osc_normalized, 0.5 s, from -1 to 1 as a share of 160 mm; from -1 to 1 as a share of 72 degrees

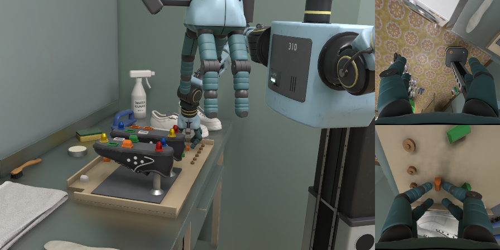R 239 -482 937, -9 -33 -94, 97 -25 0, 18, tips 18 -17 131, 19 17 131, -19 16 131, -19 -16 131. L 430 388 1312, 0 0 -100, 0 -100 0, 112, tips 19 66 131, 19 -66 131, -19 -66 131, -19 66 131. Base. Camera 574 853 1413, -23 -93 -28, -97 23 3

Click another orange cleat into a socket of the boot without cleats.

[-0.003, -0.002, 0.003, -0.005, -0.004, 0.000, 0.96, 0.000, 0.055, -0.006, 0.000, -0.061, -0.012, 0.000, -0.065, -0.012, 0.000, 0.061, -0.013, 0.000, 0.000, 0.000, 0.000, 0.000, 0.000, -1.00, 0.000, 0.000, 0.000, 0.000, 0.000, 0.000, 0.000, 0.000, 0.000, 0.000, 0.000, 0.000, 0.000, 0.000, 0.000]
